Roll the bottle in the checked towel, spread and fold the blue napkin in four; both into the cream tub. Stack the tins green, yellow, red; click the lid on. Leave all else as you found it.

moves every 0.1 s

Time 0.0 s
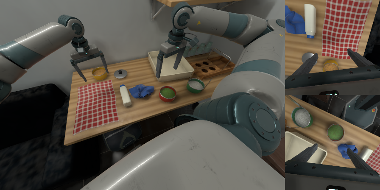C554 R538595362500600500417500445128e620540347 L429604365500600500417500445128e388547290 E466554

R500499499 L500499498
B500504496
B498516484
L499499498 B497532469
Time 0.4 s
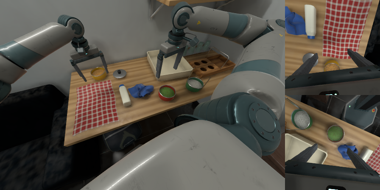C554 R537595361500600499417499445128e619540348 L428605364500600499417499445128e387547288 E466554

B497546456
B497555447
B496558443
R500500500 B497556444
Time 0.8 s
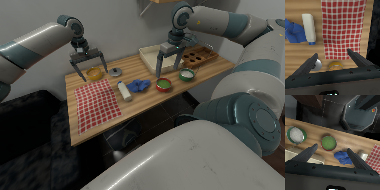C554 R538595362500600500417500445128e620540352 L428604365500600500417500445128e389547290 E466554

B497549451
B498538462
B498523477
hold
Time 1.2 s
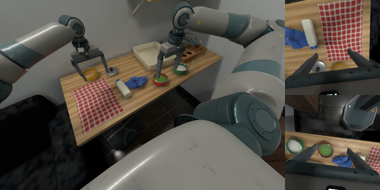C554 R538595362500600500417500445128e621540348 L429604365500600500417500445128e389547292 E466554

hold
hold
hold
hold
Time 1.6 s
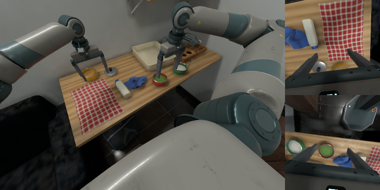C554 R538595362500600500417500445128e620540346 L429604365500600500417500445128e388547290 E466554

hold
hold
hold
hold
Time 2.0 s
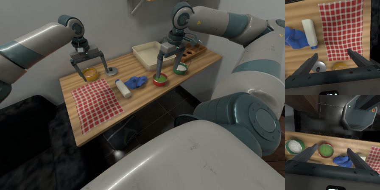C554 R538595362500600500417500445128e620540347 L429604365500600500417500445128e388547290 E466554

hold
hold
R490502498 L496499490500504500500
R478506498 L493499480500509500500
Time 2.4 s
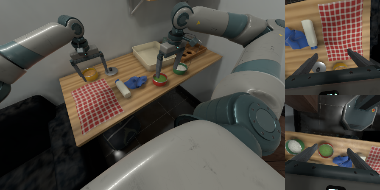C554 R536595362500600500417500445128e620540347 L428604364500600500416500446128e387547290 E466554

R461511498 L488499467500515500500
R447515498500500500496 L484499457500521500496
R439518498 L481499450500524500500
R435519497500499500492e439491537 L480498447500525499493
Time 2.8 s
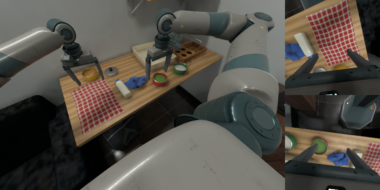C554 R521600362501600499417500445115e608538356 L423604351500600500406500466116e378548283 E466554

R434520497e436491534 L480498446499526499500
R433520497501499501492e434493531 L480498445499526500492
R433520497 L480498445499526500500
R433520497501500501492 L480498445499526500493
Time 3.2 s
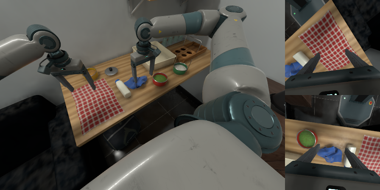C554 R500607362501600500417500444099e587535367 L417604335500600501400500493101e366550270 E466554

R433520497 L480498445499526500500
R432520497500500501492 L480499445499527500492e471501457
R433520498 L480499445499527500500
R436519497500499501480 L480499445499526499492
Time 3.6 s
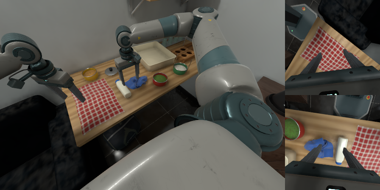C554 R480614361501600499417500444077e565537373 L411604318500600501402500522085e357550257 E466554

R446516497 L481499445499526499500
R457512498 L482499448499525500500
R473507499 L487499462500518500500
R487503499501500501500 L493498478
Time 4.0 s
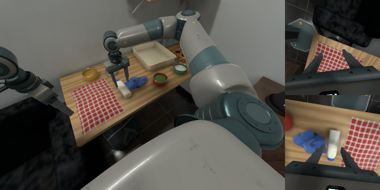C554 R467618361501600499418500443072e550539375 L406604304500600501411500545085e350551243 E466554

L498499491499504500500
L500499497
hold
hold
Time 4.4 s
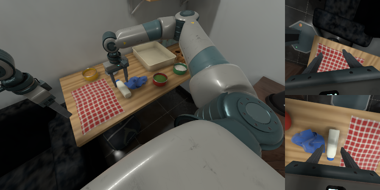C554 R466618361500600500418500443072e549540375 L405604302500600500412500547085e349551241 E466554

hold
hold
L501498499
R501498499 L501498498
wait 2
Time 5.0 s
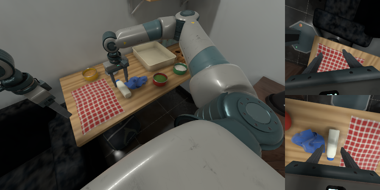C554 R466618361500600500418500443072e549540375 L405604302500600500412500547085e349551241 E466554

hold
hold
R501508499500499500500 L494499483500508500493
R500518500 L488499467500516500485
R500529500e495515501 L483499453500523500500
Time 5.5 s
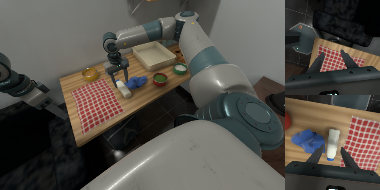C554 R466620361500600500418500443072e549541375 L404604298500600499415500552070e347551237 E466554

R500535499e495517501 L481499448501525500492
R500535499 L481499447500526500500
R501531499 L482499448500525500481
R501520499 L485499455499522500500
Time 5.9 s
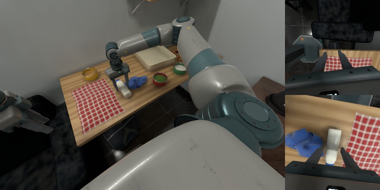C554 R466630361500600500418500443072e548546376 L398603283500600500432500573043e343552220 E466554

R501511499 L488498464499517500500
L493498477499511500500
L497499488
R501500500
